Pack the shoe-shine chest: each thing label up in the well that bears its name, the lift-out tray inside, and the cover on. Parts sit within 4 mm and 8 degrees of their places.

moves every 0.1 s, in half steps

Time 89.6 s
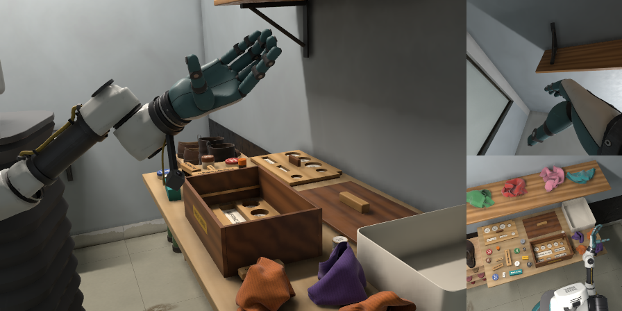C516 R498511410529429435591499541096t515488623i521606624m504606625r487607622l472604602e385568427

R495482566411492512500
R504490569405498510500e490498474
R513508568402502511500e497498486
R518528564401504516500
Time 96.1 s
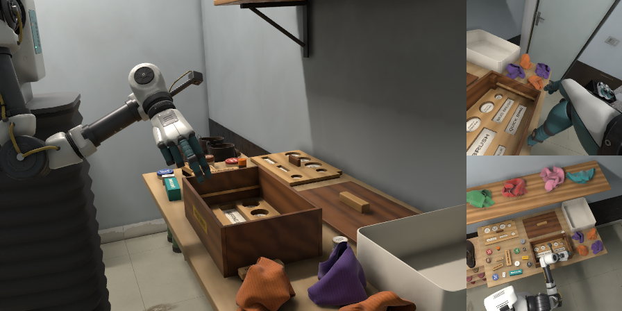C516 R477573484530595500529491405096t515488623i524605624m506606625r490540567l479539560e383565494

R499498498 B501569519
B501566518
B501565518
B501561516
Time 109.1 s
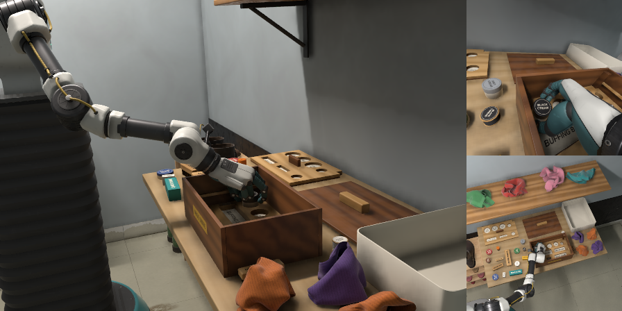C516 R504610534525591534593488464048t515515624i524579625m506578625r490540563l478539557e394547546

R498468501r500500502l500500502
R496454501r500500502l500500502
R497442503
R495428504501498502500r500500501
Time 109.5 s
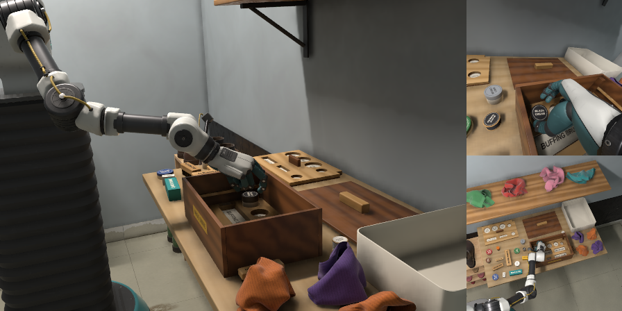C516 R504602534525591534593488464049t515515624i524579625m506578625r490541565l478539559e391546541

R492414507499498503500
R480408516497494503500
R466414530496488508500
R450430544492482512500
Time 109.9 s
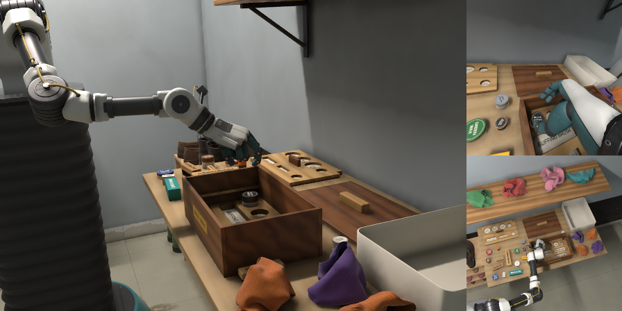C516 R500584537521592533594490468049t515515624i524579625m506578625r490540566l478539559e385538530

R436448556489476515500
R426472564489474517500
R423488569487472518500
R422496570485472518500
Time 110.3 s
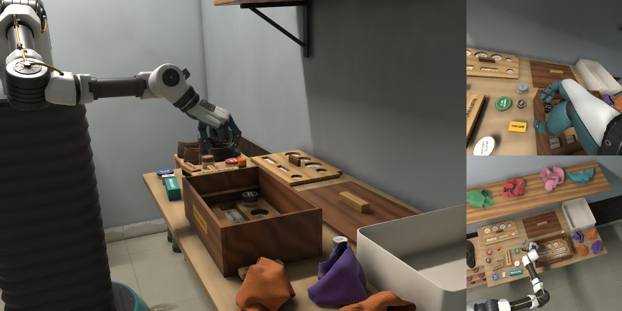C516 R484577549505596526599499487049t515515624i524579625m506578625r490540566l478539559e379526519

R422496570485474518500
R423500567485474516500
R423506567485474516500
R423514569485476516500
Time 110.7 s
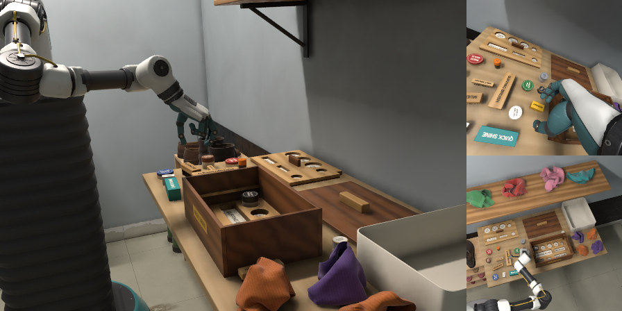C516 R467578564489598514599511505049t515515624i524579625m506578625r490540566l478539559e376524516

R426524566484476515500
R431540562483478513500
R440554557485482510500
R455568545488486509500
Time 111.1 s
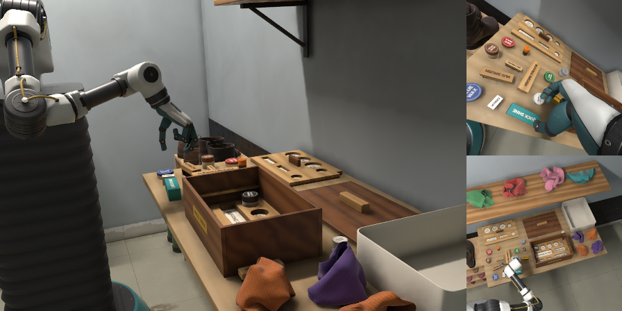C516 R451587576479598499596521519049t515515624i524579625m506578625r490540566l478539559e368550534

R469576531491490505500
R481570518494494502500
R490560508
R497534503
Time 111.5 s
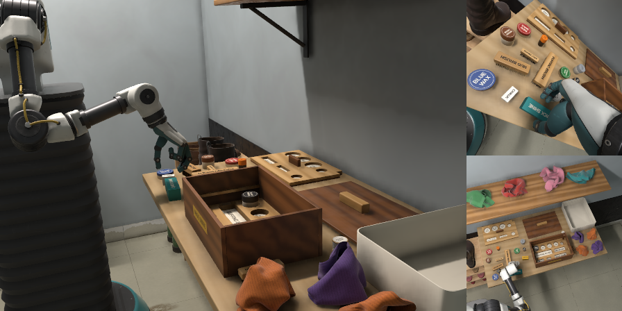C516 R446602580477597494594524522049t515515624i524579625m506578625r490540566l478539559e361562550

R499510503
R501498502500500500500
hold
R501498502
R501508504
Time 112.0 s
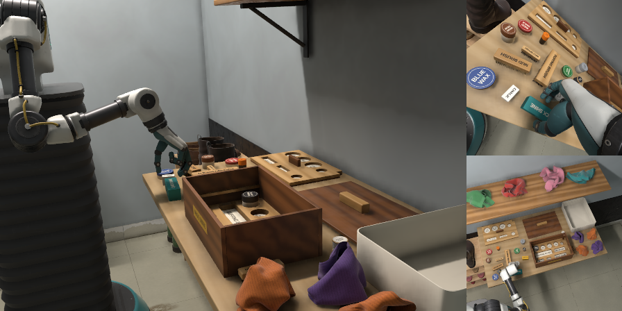C516 R446604580477597494594524523049t515515624i524579625m506578625r490540566l478539559e360562551

R503520503
R503526503
R501530502
R501530502
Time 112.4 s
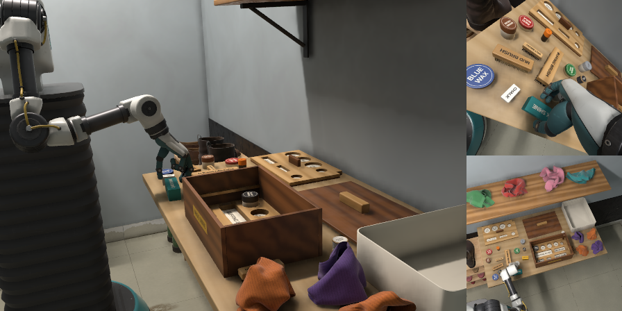C516 R447609580476597494594524523049t515515624i524579625m506578625r490540566l478539559e359564554

R499526503
R499516503
hold
hold
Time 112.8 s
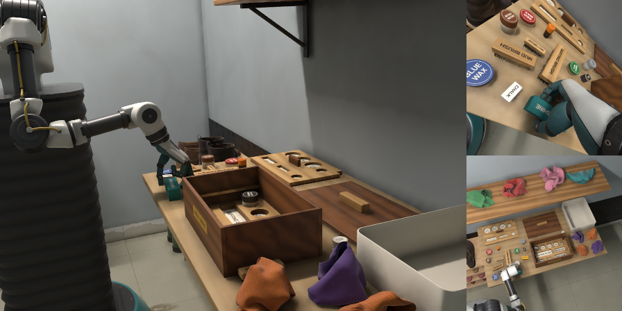C516 R447614580477597494594524523049t515515624i524579625m506578625r490540566l478539559e359564556

hold
hold
hold
R503498501
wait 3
Rt500511500i500489500m500489500
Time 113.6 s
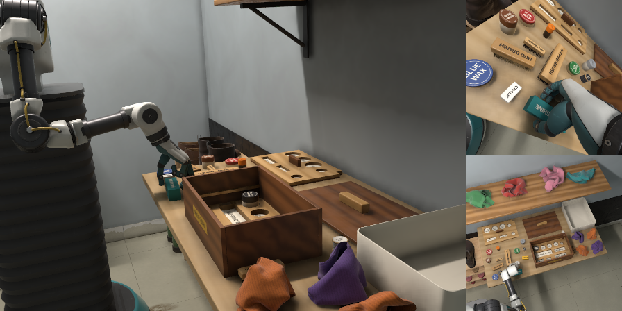C516 R447614580477597494594524523049t515515624i524579625m506578625r490540566l478539559e359564556

Rt500512500i500488500m500488500
Rt500512500i500487500m500488500
Rt500500499i499499500m500499500
Rt501507498i499498499m500498498
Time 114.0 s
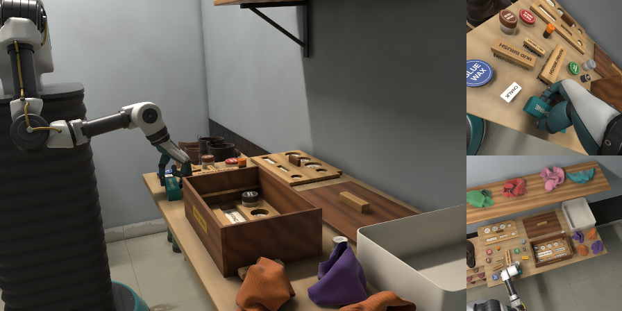C516 R447613580477597494594524523034t515520625i524569626m506570626r490540566l478539559e359564556

Rt501513496i499496498m500496497r500500497l501500498
Rt501516496i499493498m500494497
Rt501514497m500493498r500500497l501501497
R501490502i499492498r500500497
